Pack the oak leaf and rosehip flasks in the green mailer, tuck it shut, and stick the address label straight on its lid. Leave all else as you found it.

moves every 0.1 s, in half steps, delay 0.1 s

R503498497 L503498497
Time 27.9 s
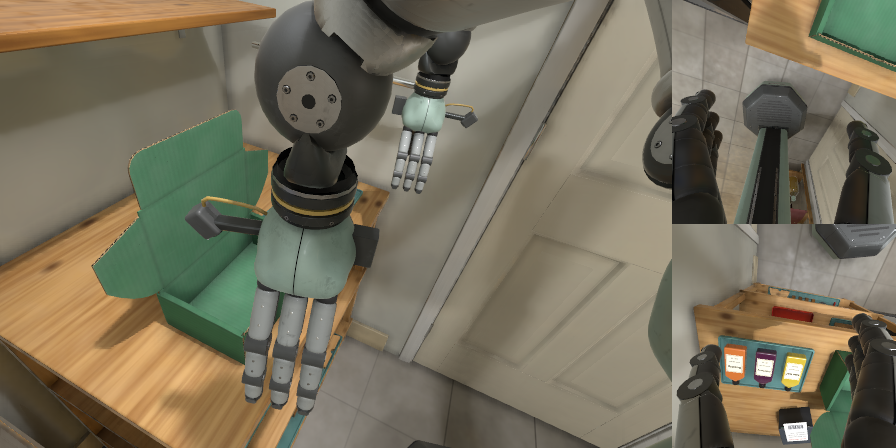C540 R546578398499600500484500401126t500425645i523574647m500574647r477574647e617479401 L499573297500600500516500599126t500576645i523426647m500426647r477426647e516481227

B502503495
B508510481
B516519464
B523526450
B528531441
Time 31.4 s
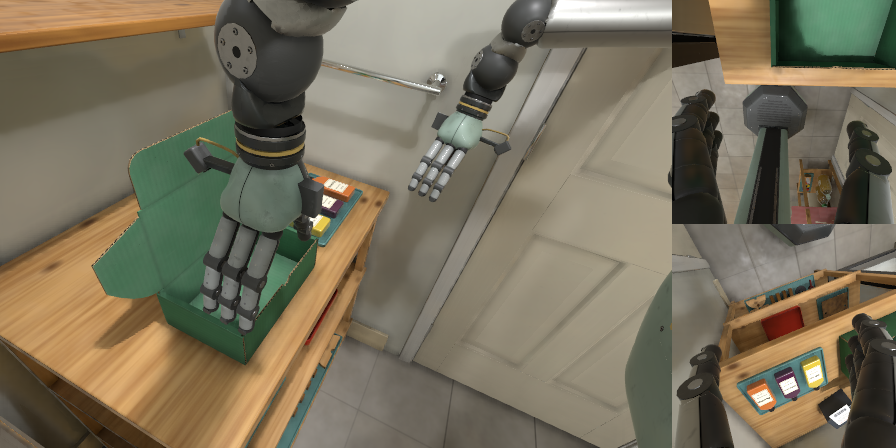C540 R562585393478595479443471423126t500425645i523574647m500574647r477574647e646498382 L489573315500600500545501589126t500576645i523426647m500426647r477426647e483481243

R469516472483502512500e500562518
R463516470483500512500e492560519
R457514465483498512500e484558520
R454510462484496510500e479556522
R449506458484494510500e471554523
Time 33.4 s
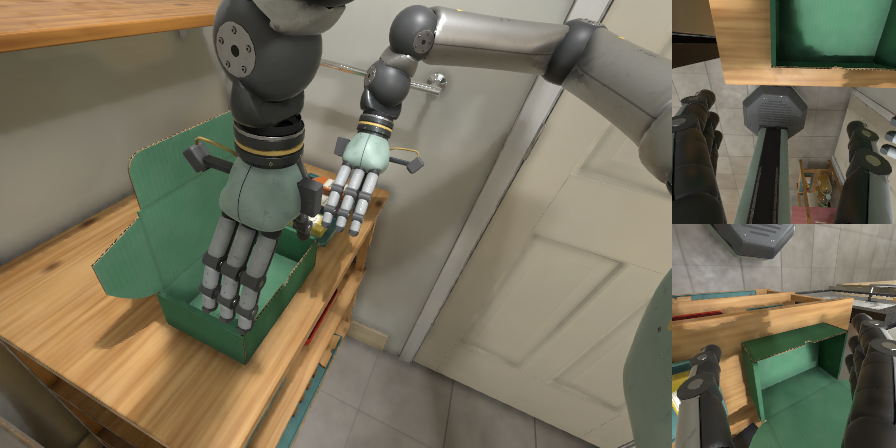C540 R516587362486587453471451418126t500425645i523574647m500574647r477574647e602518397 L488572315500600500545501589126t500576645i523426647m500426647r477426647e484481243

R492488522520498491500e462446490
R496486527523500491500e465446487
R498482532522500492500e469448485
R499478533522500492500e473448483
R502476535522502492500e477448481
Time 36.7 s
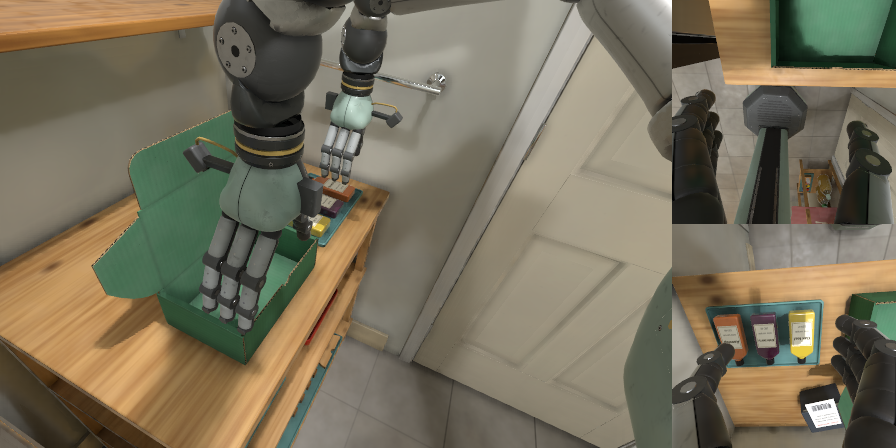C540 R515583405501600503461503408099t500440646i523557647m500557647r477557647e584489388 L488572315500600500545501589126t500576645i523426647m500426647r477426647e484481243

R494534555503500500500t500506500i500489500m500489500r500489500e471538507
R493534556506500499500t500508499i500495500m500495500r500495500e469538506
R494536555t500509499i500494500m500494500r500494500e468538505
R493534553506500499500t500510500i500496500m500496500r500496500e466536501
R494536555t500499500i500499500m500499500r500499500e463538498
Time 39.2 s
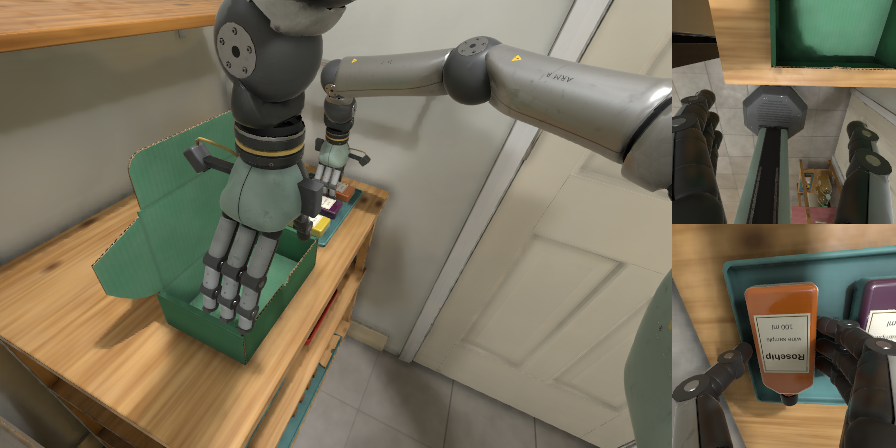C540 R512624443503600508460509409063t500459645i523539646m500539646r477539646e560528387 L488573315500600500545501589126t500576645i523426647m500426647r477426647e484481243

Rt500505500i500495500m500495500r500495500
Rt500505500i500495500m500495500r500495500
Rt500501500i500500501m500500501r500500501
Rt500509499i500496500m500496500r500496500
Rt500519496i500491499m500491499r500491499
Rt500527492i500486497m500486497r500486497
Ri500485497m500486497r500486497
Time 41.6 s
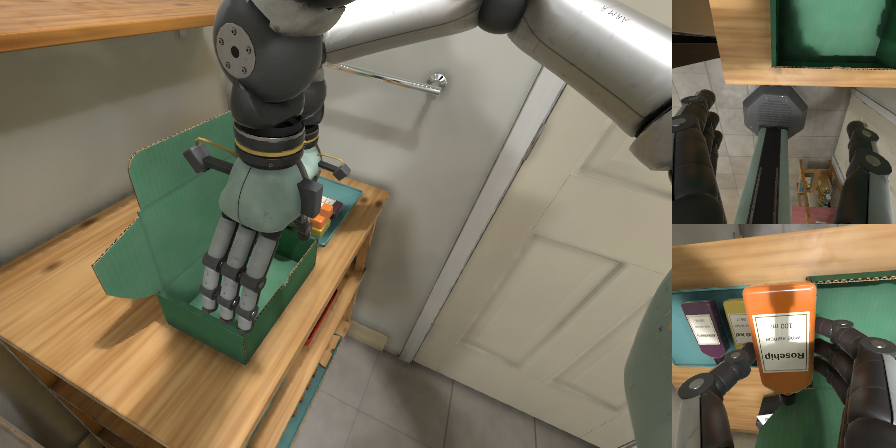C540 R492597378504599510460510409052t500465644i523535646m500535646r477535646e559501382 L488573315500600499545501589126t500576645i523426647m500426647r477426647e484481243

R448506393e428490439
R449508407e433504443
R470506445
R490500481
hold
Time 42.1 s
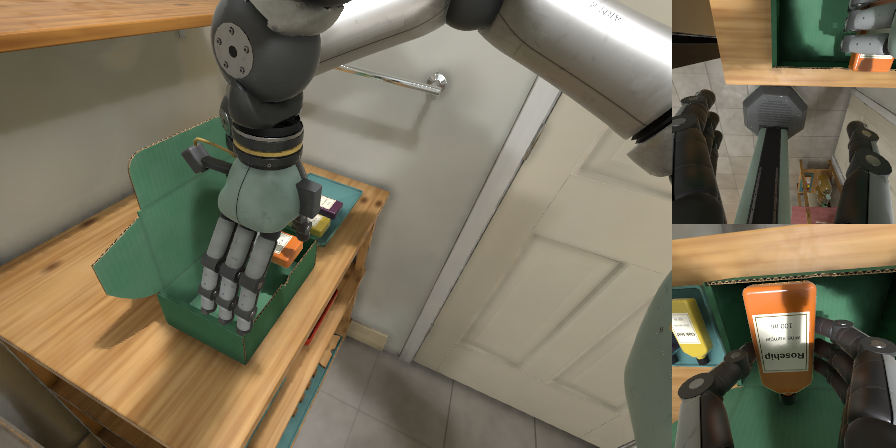C540 R480599356504599510460511409052t500465644i523535646m500535646r477535646e543500369 L488573315500600500545500589126t500576645i523426647m500426647r477426647e484481243

hold
hold
hold
R503534497
R505572497
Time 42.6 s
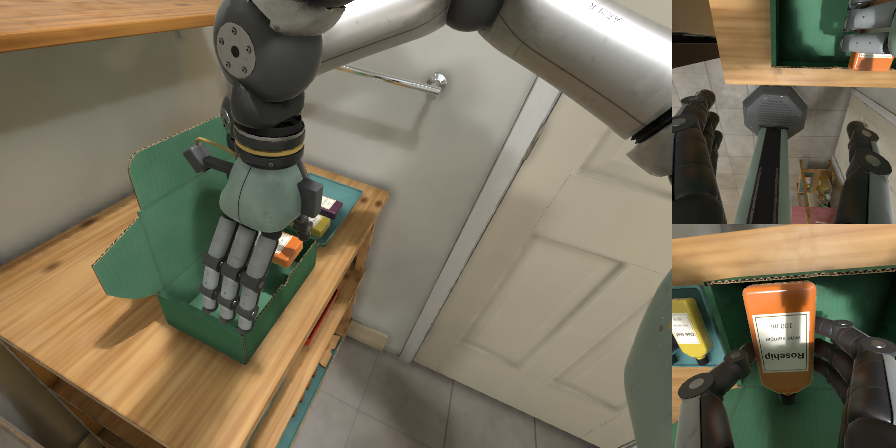C540 R480600356504600509460510409052t500465644i523535646m500535646r477535646e543501369 L488572315500600500545501589126t500576645i523426647m500426647r477426647e484481243

R504582498
R503576500
R501564498
R500550497t500520495i500488498m500489498r500489498e488530493
R500526497t500507499i500496499m500496499r500496500e491514492
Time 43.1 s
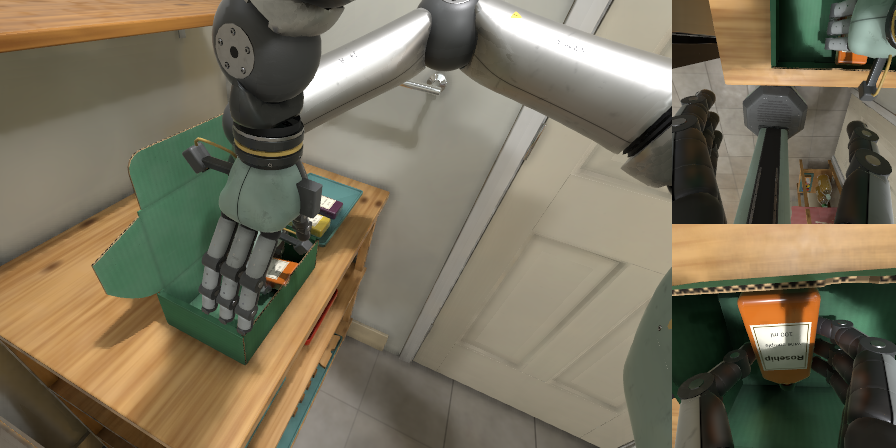C540 R480620356504600509460510409052t500465644i523535647m500534646r477534646e539513369 L488573315500600500545501589126t500576645i523426647m500426647r477426647e484481243

R501508498t500499500i500500499m500501500r500500501
Ri500501500r500501501
Ri500501500m500501500r500501500
Rt500500499i500501500m500501500r500501500
Rt500498500i500503500m500503500r500503500
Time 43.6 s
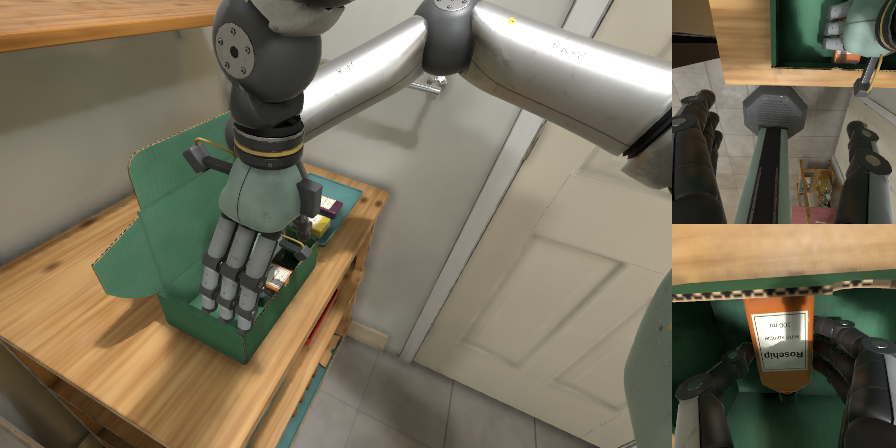C540 R480623356504600509460510409057t500462645i523536646m500536646r477536647e539514369 L488573315500600500545501589126t500576645i523426647m500426647r477426647e484481243

Rt500497500i500504500m500504500r500504500
Ri500503500m500503500r500503500
Ri500501500m500501500r500501500
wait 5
R503500500
hold
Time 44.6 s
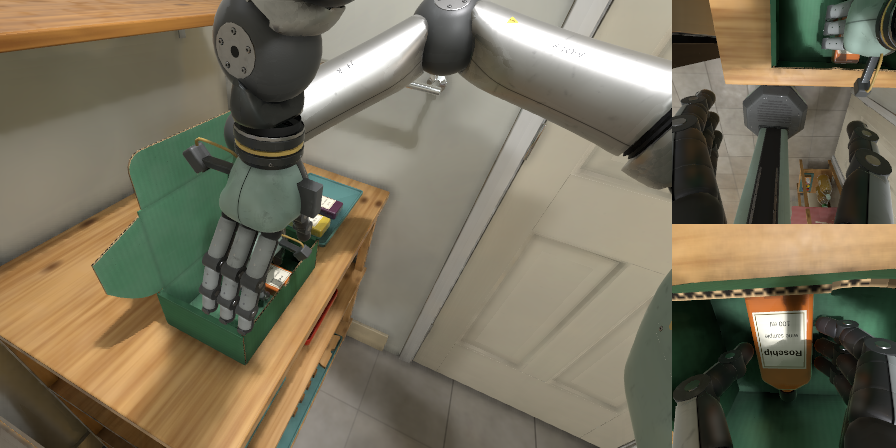C540 R480623356504600509460510409062t500459645i523539646m500539646r477539647e539514369 L488573315500600500545501589126t500576645i523426647m500426647r477426647e484481243

R501498498
hold
R500490497
R501454496
R502416494
R502400494
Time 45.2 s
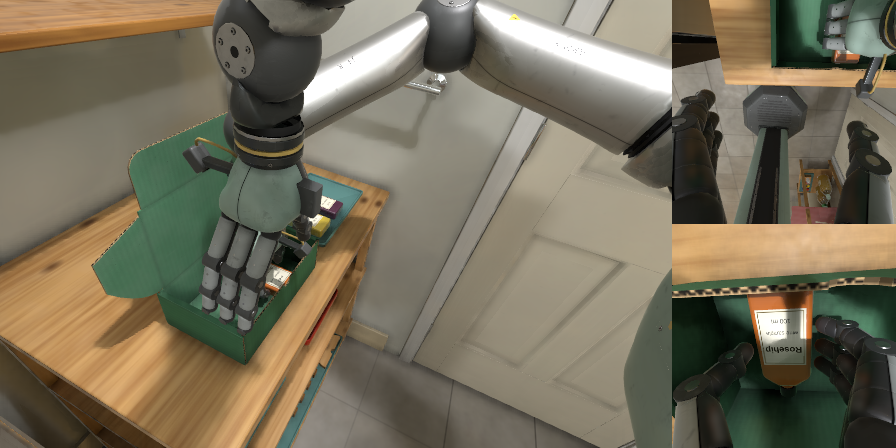C540 R480619356504600509460510409062t500459645i523539646m500539646r477539647e539512369 L488573315500600500545501589126t500576645i523426647m500426647r477426647e484481243

R505404497
R513420519e523454506
R526446544e533466517
R540472571e546482532
R549488594e554494541
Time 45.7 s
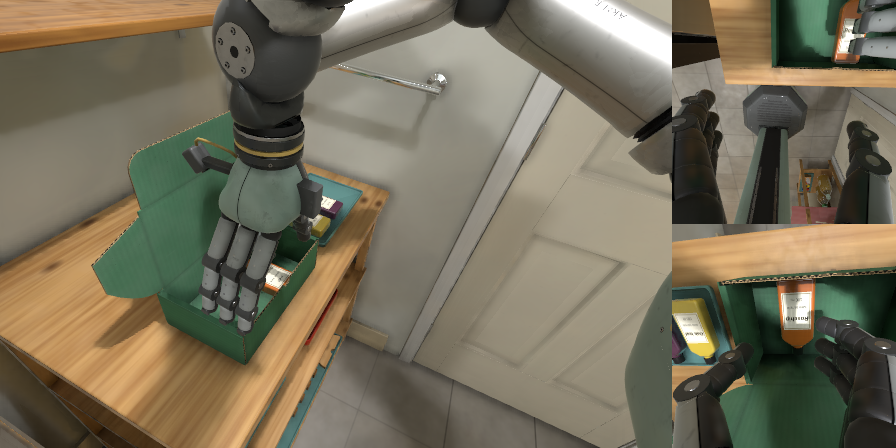C540 R483597361503600509460510409062t500459645i523539646m500539646r477539647e547499372 L488573315500600500545500589126t500576645i523426647m500426647r477426647e484481243

R555498604e557502544
R551502601500500500500t500498500i500502500m500502500r500502500e552506537
R538510598497500500500t500497500i500503500m500503500r500503500e542514531
R522522590495500503500e525524523
R504540586491500505500
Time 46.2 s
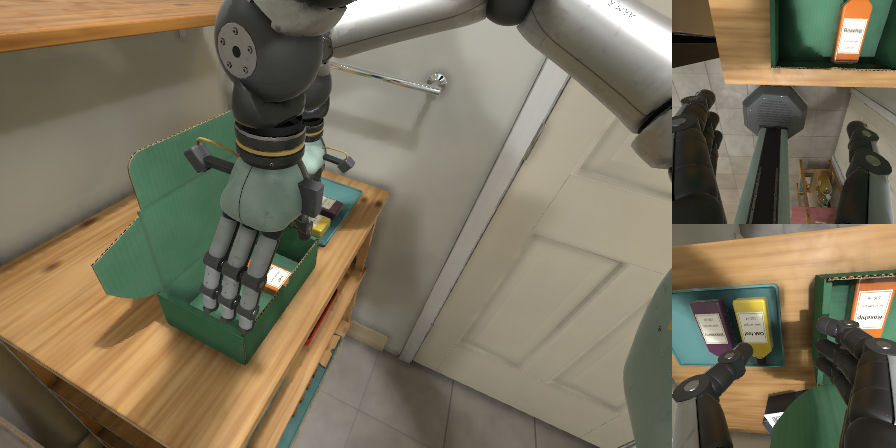C540 R495597388503600508460508408065t500458645i523541646m500541646r477540647e562499383 L489572315500600500545501589126t500576645i523426647m500426647r477426647e484481243

R492544576488498506500e491554511
R493528546e488542506
R500508513
hold
R502496494
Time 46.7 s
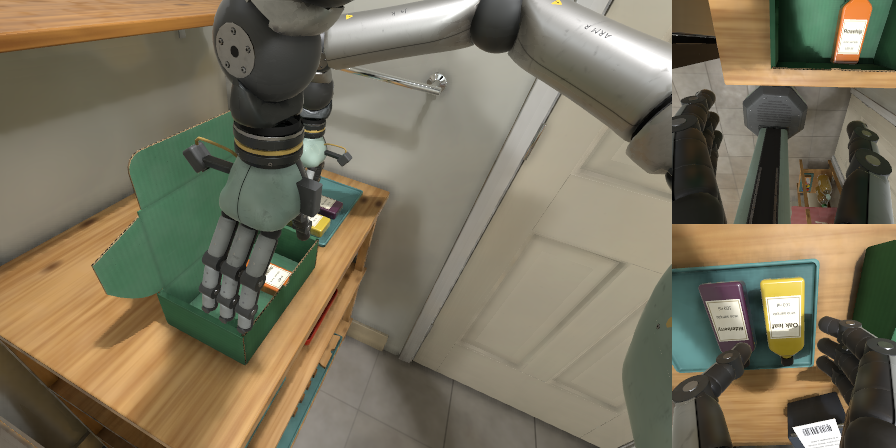C540 R495605404500600500461500408068t500457645i523542646m500542646r477542647e563508386 L488573315500600499545501589126t500576645i523426647m500426647r477426647e483481243

R501502496i500499500m500499500
R501532498500502500500
R500560500
R501564498500502500500e486554501
R503554497
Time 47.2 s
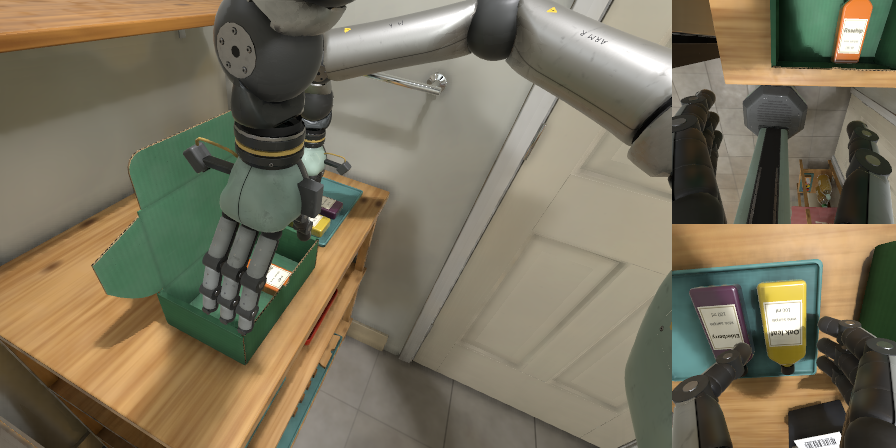C540 R495612404500600500460500408067t500457645i523541646m500541646r477542647e562512387 L488573315500600500545501589126t500576645i523426647m500426647r477426647e484481243

R504546498
R503536497
R503520497
hold
Rm500501500r500501500
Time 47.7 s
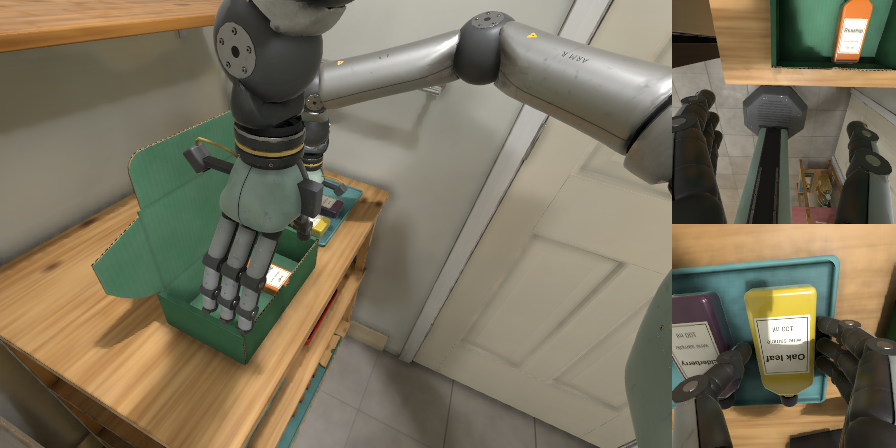C540 R495623404500600500460500408066t500457645i523541646m500541646r477541647e561520387 L488572315500600500545501589126t500576645i523426647m500426647r477426647e483481243

Rt500502500i500498500m500498500r500498500
Rt500505500i500495500m500495500r500495500
hold
Rt500505500i500495500m500495500r500495500
Rt500505500i500495500m500495500r500495500
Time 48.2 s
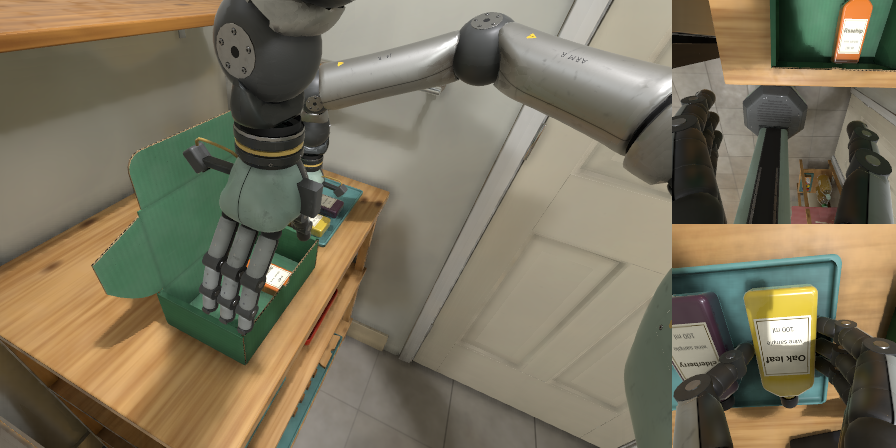C540 R495624404500600500460500408059t500461645i523538646m500538646r477537647e561520387 L488573315500600499545501589126t500576645i523426647m500426647r477426647e483481243

Rt500505500i500495500m500495500r500495500
Rt500501500i500499500m500500501r500499500
Rt500510498i500496499m500496499r500496499
Rt500520495i500491498m500490498r500491498
Rt500527492i500486497m500486497r500486497
Rt500526493i500487498
Rt500527493i500485498m500485498r500485498
Rt500526493
Rm500485497r500485497
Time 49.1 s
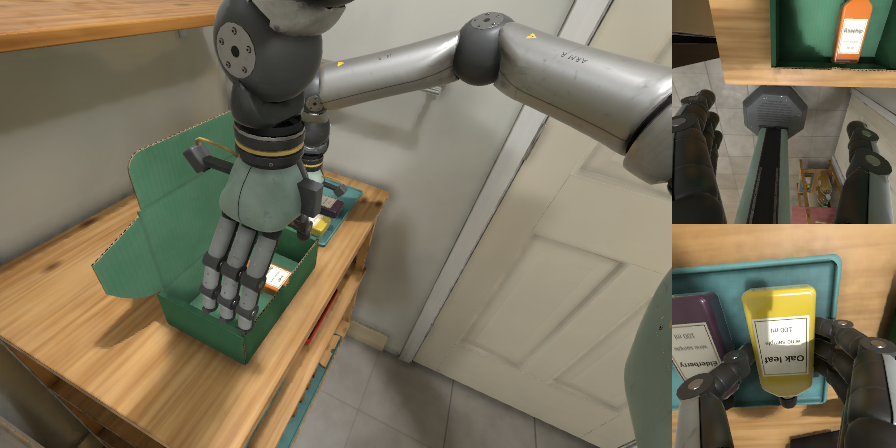C540 R495624404500600500460500408052t500465644i523534646m500534647r477534646e561520387 L488573315500600500545501589126t500576645i523426647m500426647r477426647e483481243

hold
hold
hold
R501496496
hold
hold
R500496497
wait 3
Re499512502
hold
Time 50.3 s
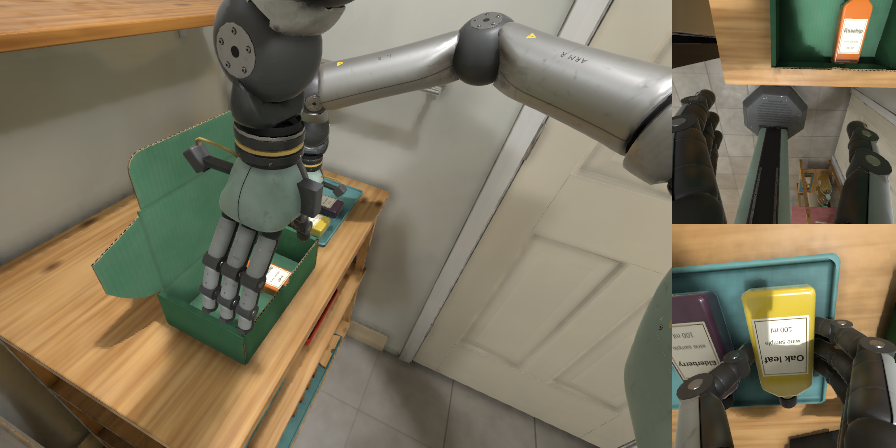C540 R495624404500600500460500408052t500464644i523534647m500534647r477534647e561520387 L488573315500600500545501589126t500576645i523426647m500426647r477426647e483481243

R503490497e500514503
R501458496e503490503
R502426488e507462501
R503406464
R511406436e517448501
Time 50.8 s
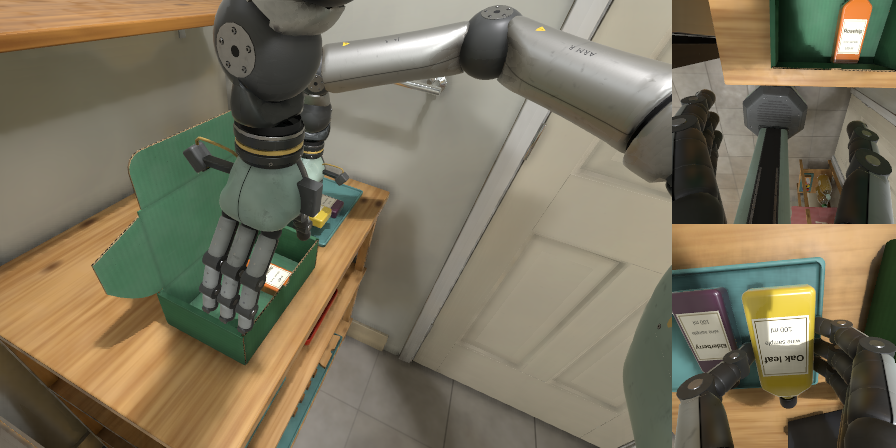C540 R495613402500600500460500408052t500464644i523534647m500534647r477534647e563518388 L488573315500600499545501589126t500576645i523426647m500426647r477426647e483481243

R507418415e511444496
R497438402e495466491
R478464394
R459484389
R450494384
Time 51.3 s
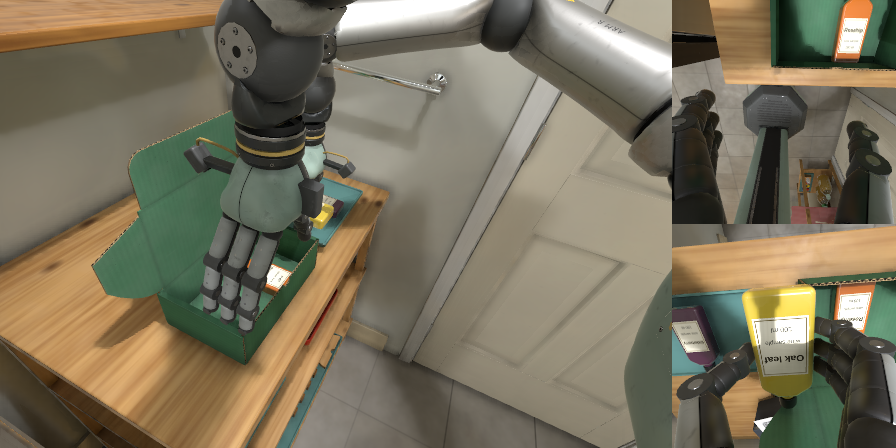C540 R493597378500600501460501408052t500464644i523534647m500534647r477534647e565507387 L489572315500600500545501589126t500576645i523426647m500426647r477426647e484481243

R450496381
R451498386e428502449
R452498388e429500442
R448504396e428506436
R448510409e434520438
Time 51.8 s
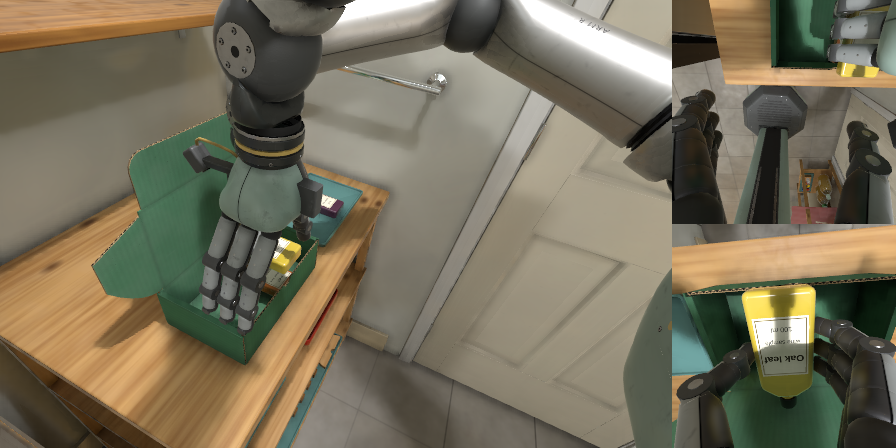C540 R479598347500600501460501408052t500464644i523534647m500534647r477534647e546507374 L488573315500600499545501589126t500576645i523426647m500426647r477426647e484481243

R467506439
Lt500511496
R503496497 Lt500508497
R503494503505502504500 Lt500502499
R502496501
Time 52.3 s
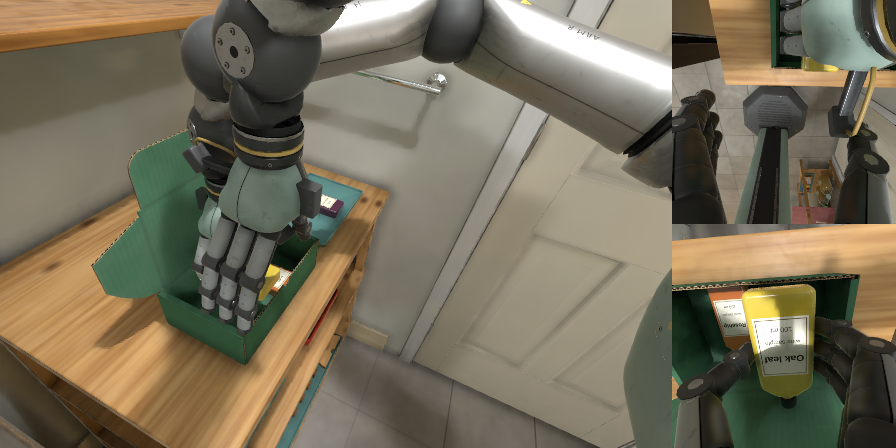C540 R473599338500600500460500408052t500464644i523534647m500534647r477534647e537510366 L488573315500600500546501589126t500577645i523426647m500426647r477426647e484481243

R501498498
R501502498
R501526498e492510494
R501552498e489516491
R501560498e488522490
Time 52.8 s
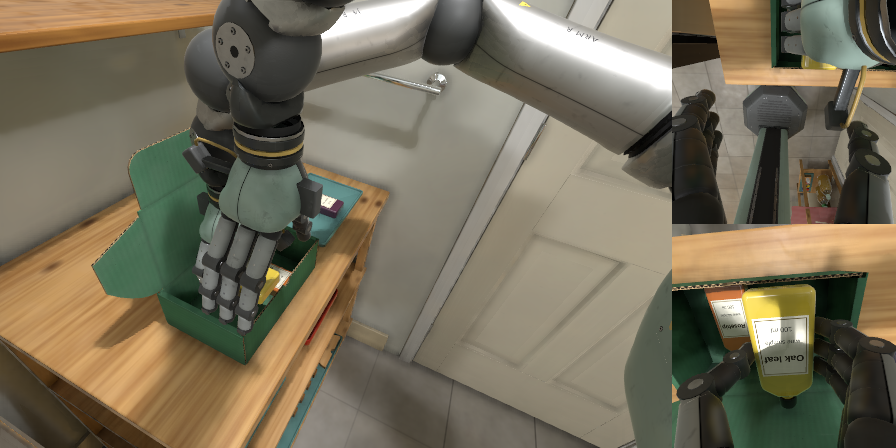C540 R472603338500600501460501408052t500464644i523534647m500534647r477534647e537511366 L488573315500600500545501589126t500576645i523426647m500426647r477426647e484481243

R501536498
R503510500
hold
R503496497
hold
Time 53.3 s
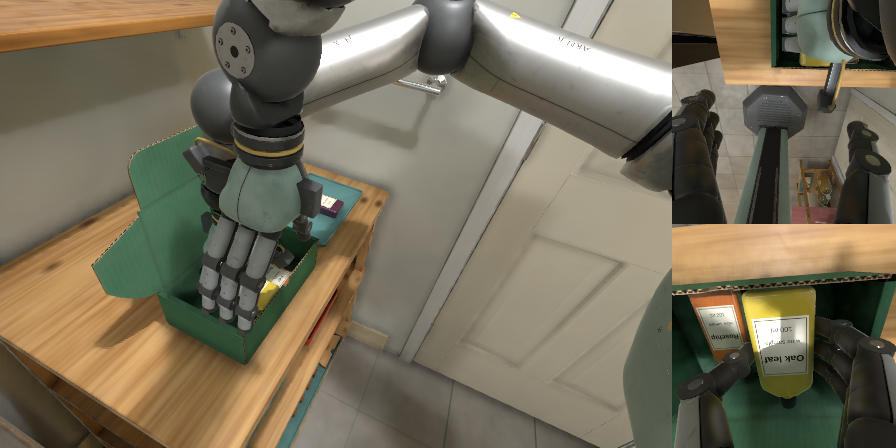C540 R473610338500600501460501408052t500464644i523534647m500534647r477534647e536514365 L488572315500600500545501589126t500576645i523426647m500426647r477426647e484481243

L499498492t500498500i500502500m500502500r500502500
L488496467t500495500i500505500m500505500r500505500
L476494441501498498500t500492500i500508500m500508500r500508500
L469492433503488497500t500490500i500510500m500510500r500510500
R501498496 L464492442504480495500t500490500i500510500m500510500r500510500
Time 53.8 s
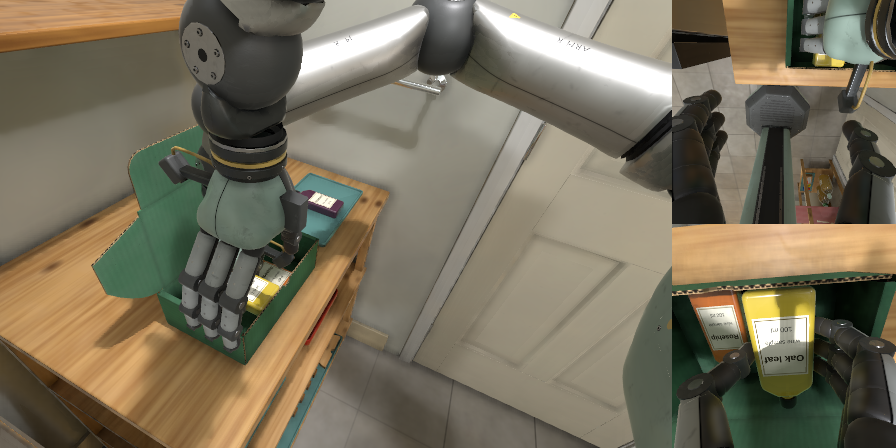C540 R473611338499600501460500408052t500464644i523534647m500534647r477534647e536514365 L485572307500600500544500590119t500569645i523433647m500433647r477433647e481480236

R501514498498500499500 L463490457505470491500t500491500i500511500m500511500r500511500
R502530501 L463490467506462487500t500493500i500511500m500511500r500511500
R499536502 L462490471507458485500t500494500i500511500m500511500r500511500
R500534500 L463488470507458488500t500494500i500511500m500511500r500511500
R501534498 L464488468507458488500t500493500i500511500m500511500r500511500
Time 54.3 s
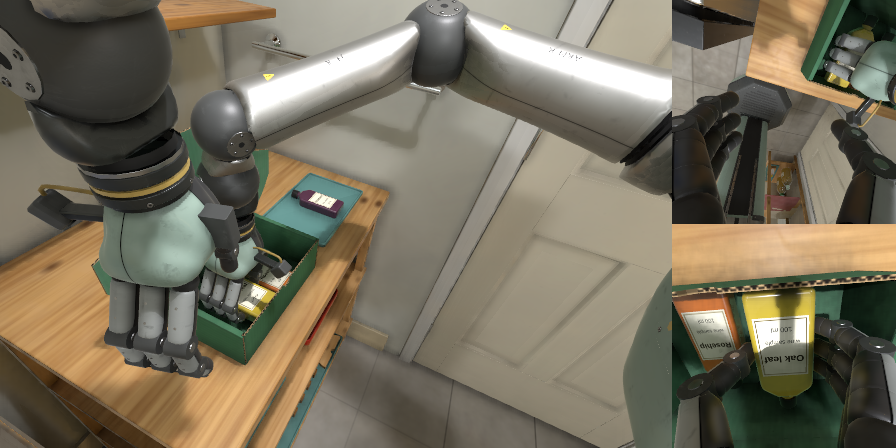C540 R472617338500600500460500409052t500464644i523534647m500534647r477534647e535517365 L474569297510599508511491599090t500558646i523450647m500450647r477450647e473484219

R501534498t500520495i500489498m500489498r500489498 L467490471507460488500t500492499i500511500m500511500r500511500
R500520500t500507499i500496500m500496500r500496500 L480494481505476494500t500491499i500511500m500511500r500511500
Rt500499500i500501500m500501500r500501500 L495496493501492498500t500490500i500512500m500512500r500512500
R503496500 Lt500490500i500511500m500511500r500511500
Ri500501500m500501500r500501500 Lt500490500i500505500m500505500r500505500
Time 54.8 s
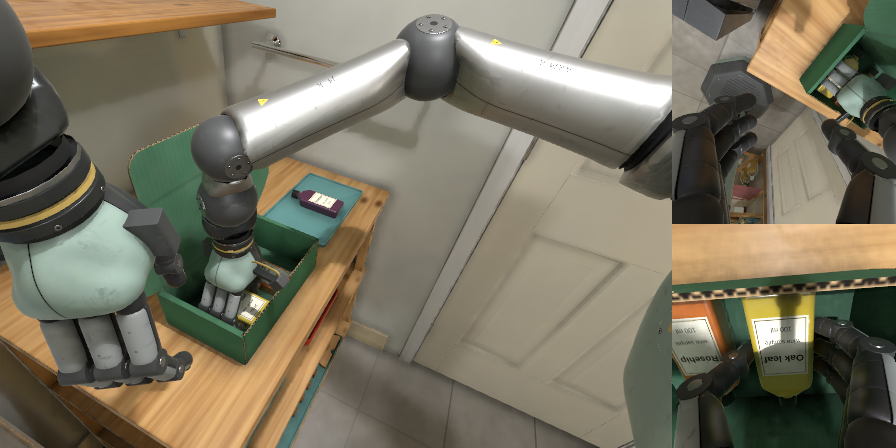C540 R471623338500600500460500408055t500462644i523536647m500536647r477535647e534522364 L468568292514598515488487598063t500547645i523466647m500466647r477466647e470488207

Rt500500499i500501500m500501500r500501500 Lt500490500i500504500m500504500r500504500
Rt500498500i500503500m500503500r500503500 Lt500489500
Rt500496500i500503500m500503500r500503500 Lt500496500
R503498500 Lt500494499i500505499m500505499r500505499
Rt500498500 Lt500498500i500501500m500501500r500501500
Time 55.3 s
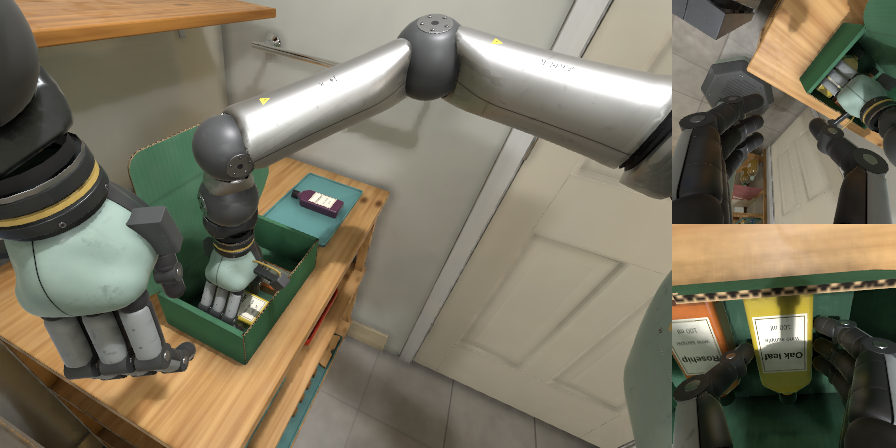C540 R472623338500600500460500408062t500459644i523539647m500539647r477539647e534522364 L468568292514598515488487598045t500535645i523472647m500472647r477472647e470488208

Lt500495500
Lt500493498i500502499m500502499r500502499
Rt500500501 Lt500497500i500499500m500499500r500499500
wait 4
R503500503 L503498500
hold
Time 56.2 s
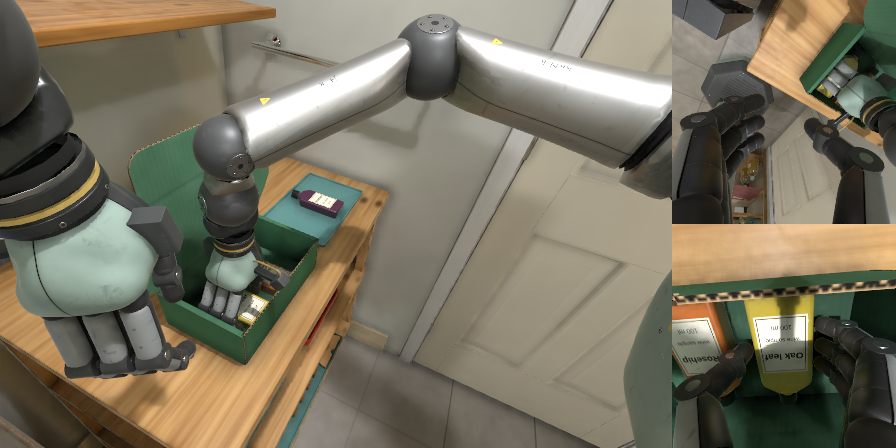C540 R472623338500600500460500408063t500459645i523539647m500539647r477539647e534522364 L468568292514598515488487598039t500530645i523473647m500473647r477473647e470488208

hold
L504498498
hold
R503492500 L502498501501498498500
R504454498 L495498506503490497500
R504412498e509448505 L487498510504480495500
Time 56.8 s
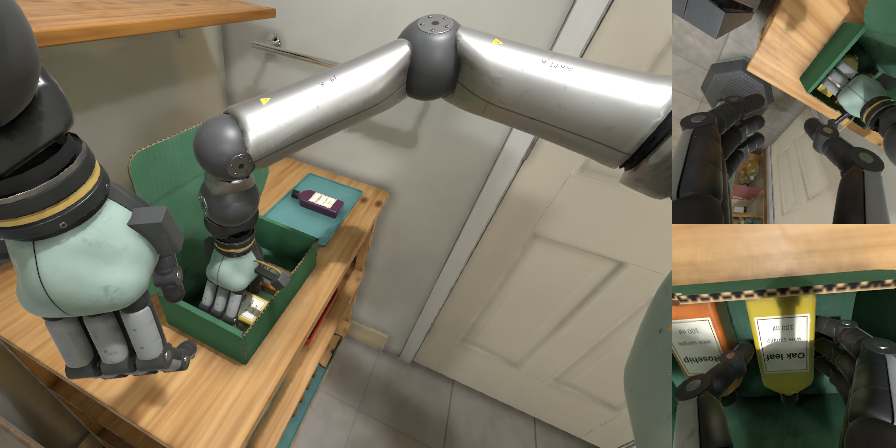C540 R472623338500600500460500408062t500459645i523539647m500539647r477539647e534522364 L468568292514598515487487598040t500530645i523473647m500473647r477473647e470488207

R503394500e511424499 L484498510504474493500
R506396502t500502500i500498500m500498500r500498500e512418492 L484498510505474491500
R513406519498502499500t500505500i500495500m500495500r500495500e521420496 L484498513506474492500
R519420536t500509500i500491500m500491500r500491500e529438508 L484498513506474492500
R528434561t500511500i500489500m500489500r500489500e538458523 L484498513504476493500
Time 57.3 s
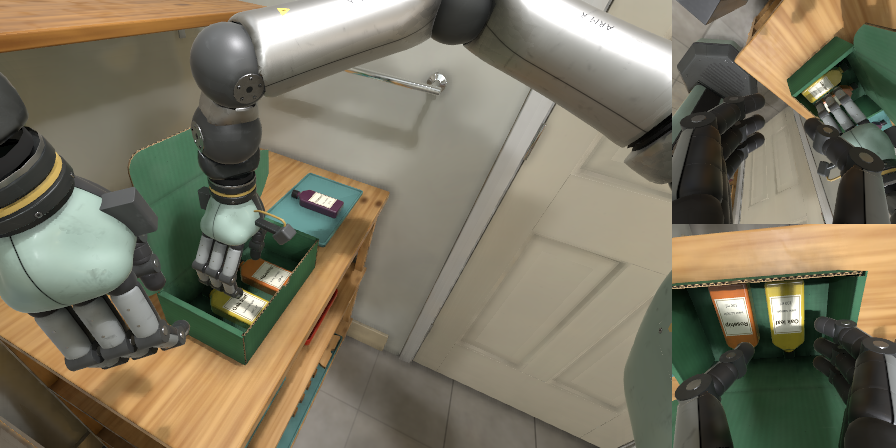C540 R473598340500600500459500409059t500461645i523537647m500537647r477538647e539502365 L463568295516596522465485592040t500530645i523473647m500473647r477473647e468492206

R535446577t500504499i500498499m500498499r500498499 L484498513504476493500
R540452584t500512497i500493498m500494498r500494498 L486498514505474494500
R537454582500498500500t500502500i500497500m500497500r500497500e546468522 L484498513505474494500
R534456579502496501500t500503500i500499500m500499500r500499500e544460513 L484498510506474492500
R529460572500492503500t500498501i500501501m500500501r500500501e541472516 L484498510506476492500
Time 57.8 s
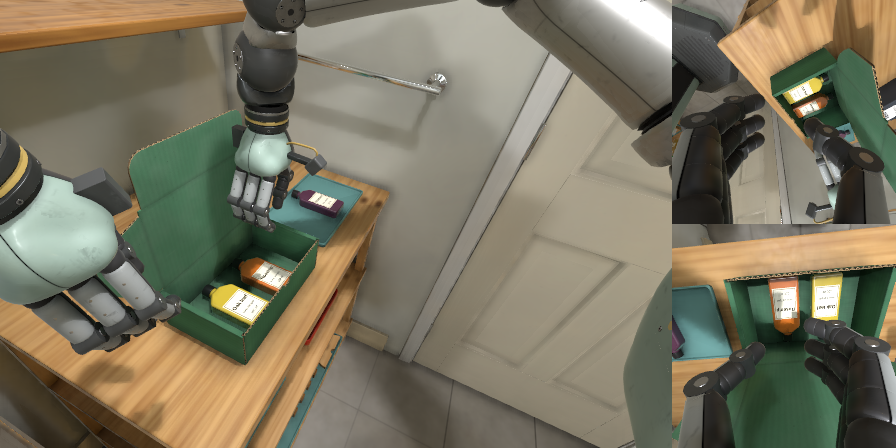C540 R482583360500600499460499409038t500473644i523527646m500528646r477528646e553492374 L459567299517594530443484580040t500530645i523473647m500473647r477473647e467496205

R519466559499484507500e539486519 L484496510506476492500
R511474550498478512500e538494520 L484498513504474493500
R503482541497472516500e536500522 L484500513504474493500
R498486534498466519500 L484498513506476492500
R494488529498464519500 L486498511506476492500
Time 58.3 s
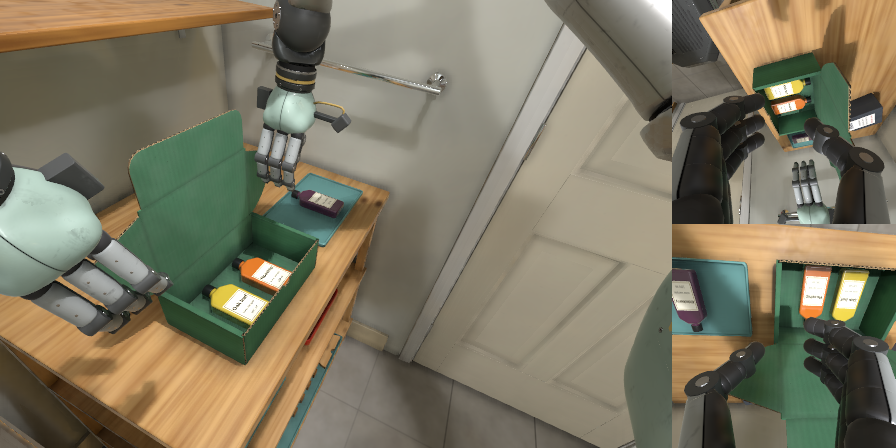C540 R486575376491600497476495403039t500471645i523528647m500528647r477528647e566487380 L453567303516591539424486563040t500530645i523473647m500473647r477473647e466500204

R491488526496462520500e528526526 L485498509505474494500
R491488526495462522500 L484498510505474494500
R493490528495462522500 L483498512505476491500
R490488528496462520500 L486498511505476491500
R490490528496462520500e515528517 L486498511505474494500e499506502
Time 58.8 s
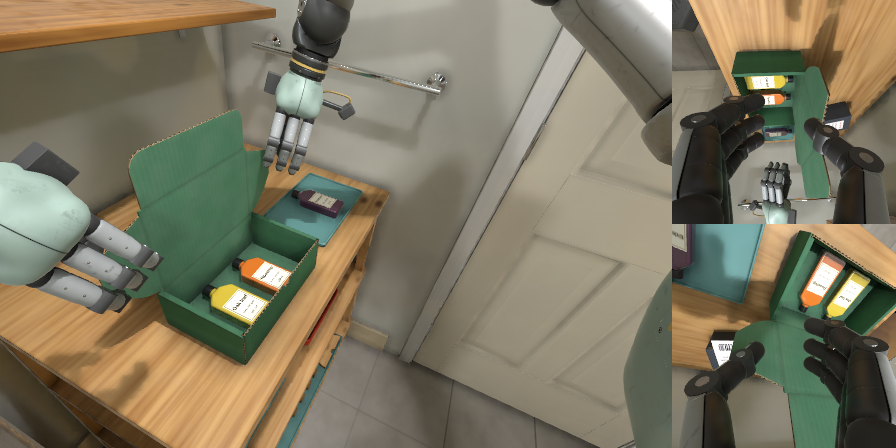C540 R483572384475596487514490401039t500471645i523528647m500528647r477528647e576492386 L449567307512588546410490543040t500530645i523473647m500473647r477473647e464504202

R491490526497462523500 L484498510505474494500
R493490528497462523500 L484496510506476492500
R492488529496462520500 L484498510505474491500
R490490528496464520500 L484498510504474493500
R488490527496462520500 L484500510505476494500
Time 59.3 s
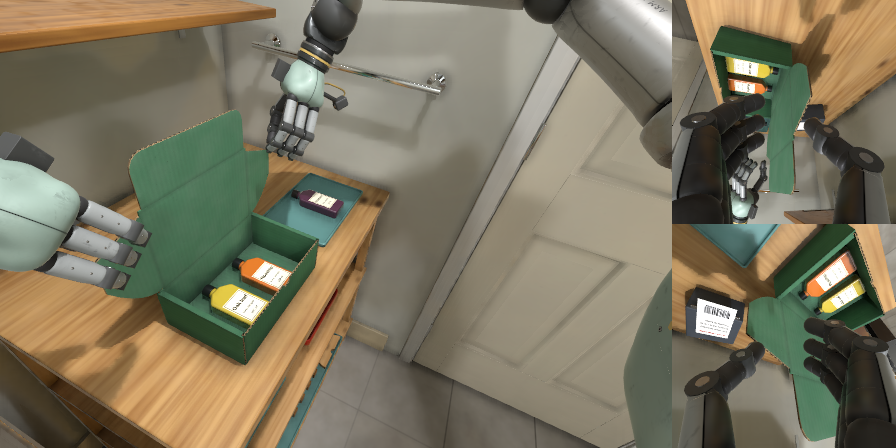C540 R480569392463589472550494413039t500471645i523528647m500528647r477528647e580497390 L444567311507585552402496519040t500530645i523473647m500473647r477473647e464506202

R490490525496464520500e471518497 L487498510505478494500
R494492513500478513500 L493496505504486495500
L500498500
hold
hold
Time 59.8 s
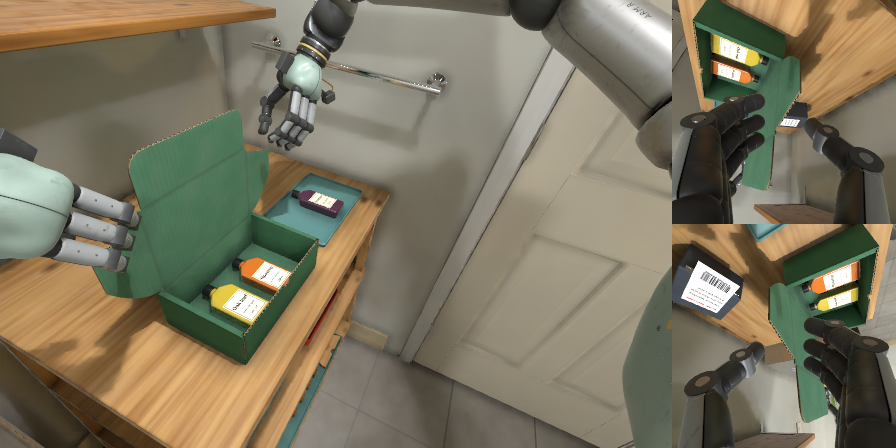C540 R477567398460583461570500428039t500471645i523528647m500528647r477528647e577499390 L440567313502583556400500504040t500530645i523473647m500473647r477473647e463509202

hold
hold
L500500497
R501498496
hold
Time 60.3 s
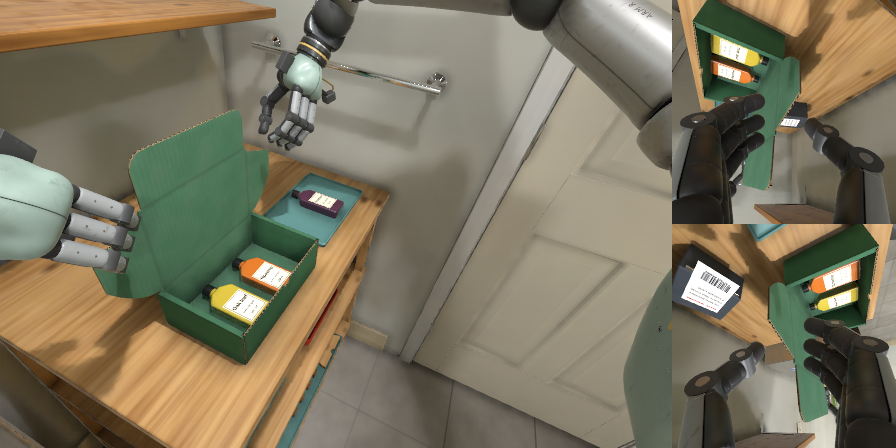C540 R477567397460583462569500428039t500471645i523528647m500528647r477528647e577499390 L440567313502583556400500504040t500530645i523473647m500473647r477473647e463509202

R501498496
hold
hold
R493518487t500503500i500496500m500496500r500496500 L503520513t500496500i500504500m500504500r500504500
R485540477t500505500i500494500m500495500r500495500 L505540525t500495500i500505500m500505500r500505500
R480550474m500495500r500495500 L505550532t500495500i500505500m500505500r500505500
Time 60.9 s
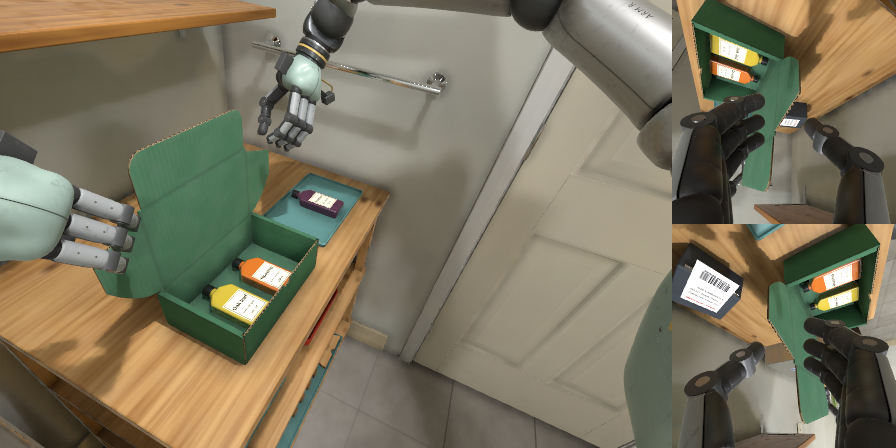C540 R477569396460583462569500428038t500471645i523528647m500527647r477527647e577500390 L441568314502583556400500504038t500529645i523473647m500473647r477473647e463509203

R483544476t500504500i500496500m500496500r500496500 L504544529t500495500i500504500m500504500r500504500
R490524484499500502500t500503499i500498499 L505526517t500496499
R501506493t500501500i500498500 Lt500499500
Rt500502500m500499500r500499500 L504496495t500498500i500501500m500501500r500501500
Rt500505499i500497499m500497499r500497499 Lt500499500i500502500m500502500r500502500
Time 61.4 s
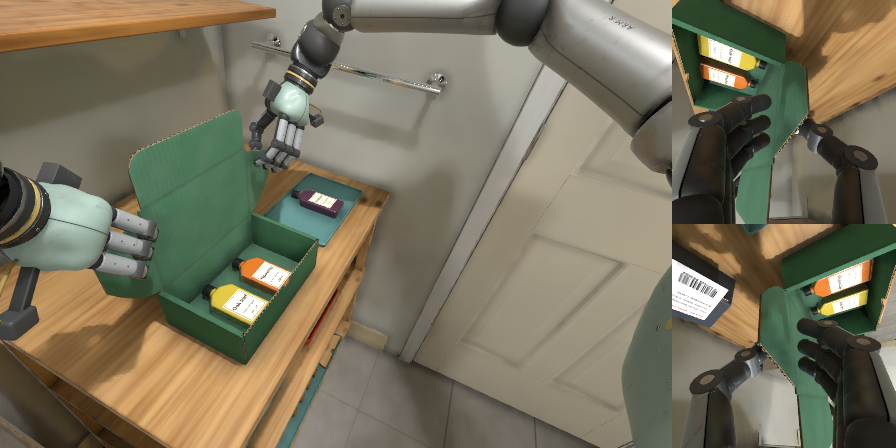C540 R473578392460583461569500428027t500477644i523522646m500521647r477521647e574505390 L441578320502583555400500504027t500523645i523479647m500479647r477479647e462514208

R500498497t500502501i500498500m500497500r500497500 Lt500496500i500505500m500505500r500505500
Rt500504500i500495500m500495500r500495500 Lt500496500i500505500m500505500r500505500
Lt500496500i500505500m500505500r500505500
Rt500504500i500495500m500495500r500495500 Lt500496500i500505500m500505500r500505500
Rt500504500i500495500m500495500r500495500 Lt500496500i500505500m500505500r500505500
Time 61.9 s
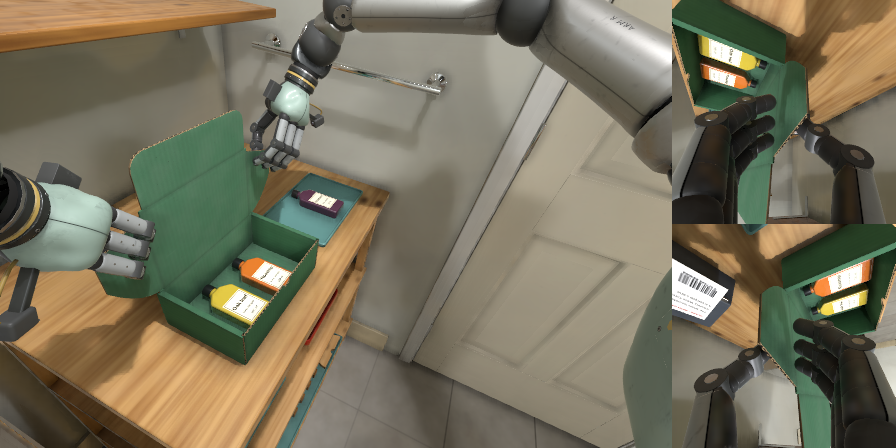C540 R473578392460583461569500428019t500480645i523517647m500517647r477517647e574505390 L441578320502583556400500504018t500520645i523484647m500484647r477484647e462514208

Rt500504500i500495500m500495500r500495500 Lt500496500i500505500m500505500r500505500
Rt500504500i500495500m500495500r500495500 Lt500495500i500505500m500505500r500505500
Rt500504500i500495500m500495500r500499500 Lt500501500i500505500m500505500r500505500
Rt500499500i500495500m500495500 Li500505500m500505500r500501500
Ri500495500m500495500 Lt500498499i500501499m500501499r500502499
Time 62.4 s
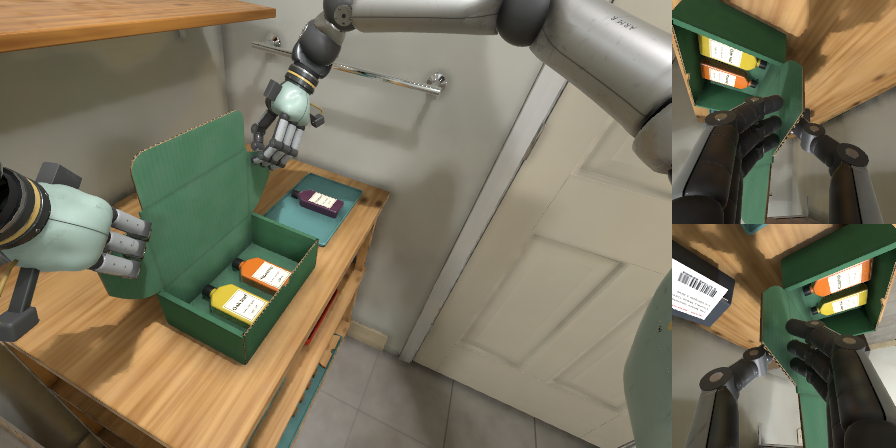C540 R473578392460583461569500428008t500485645i523510647m500510647r477512647e574505390 L441578320502583556400500504007t500516645i523491647m500491647r477490647e462514208

Rt500501500i500498500m500498500r500498500 Lt500492498i500502499m500502499r500503499
Rt500506498i500499499m500499499r500496499 Lt500487496i500503498m500503498r500505498
Rt500511496i500497498m500497498r500494498 Lt500486495i500505498m500505498r500507497
Rt500513495i500496498m500495498r500492497 Lt500489495r500508496
Rm500496498 Li500503499m500505498r500510496
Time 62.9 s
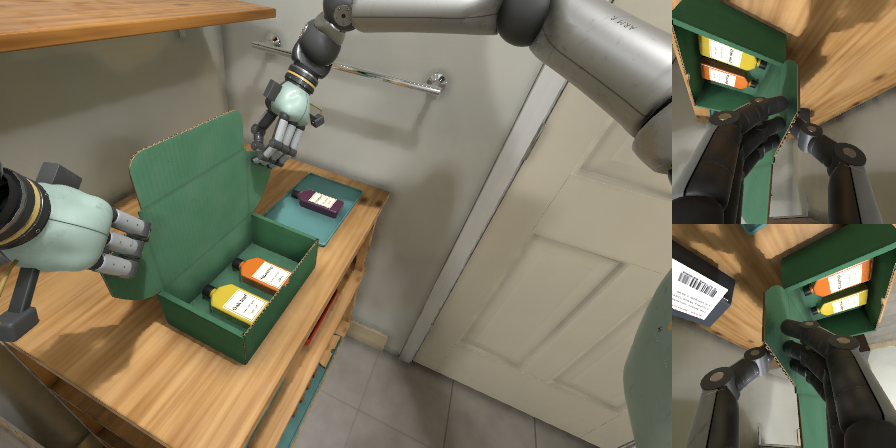C540 R473578392460583461569500428002t500487644i523506646m500506646r477512647e574505390 L441578320502583556400500504000t500512644i523496645m500494646r477490647e462514208

Ri500497499m500494497r500492497 Lt500491496m500506498
Rm500493497r500491497
hold
hold
Ri500498499 L503498497500498500500
hold
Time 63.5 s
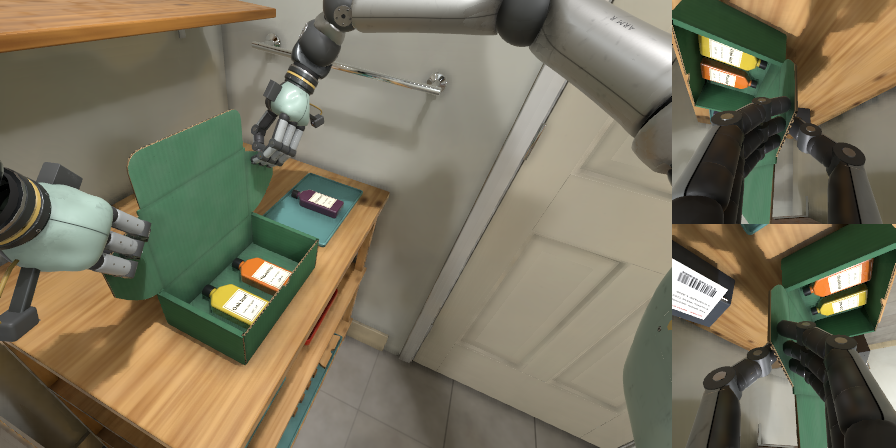C540 R473578392460583461570500428000t500489644i523503645m500506646r477510647e574505390 L441578320502583556400500504000t500512644i523497644m500495646r477491647e462514208

R504496498
hold
hold
hold
R509496492500518500500 L511496496500480500500i500502499
R515496484501536498500 L523496498500460500500
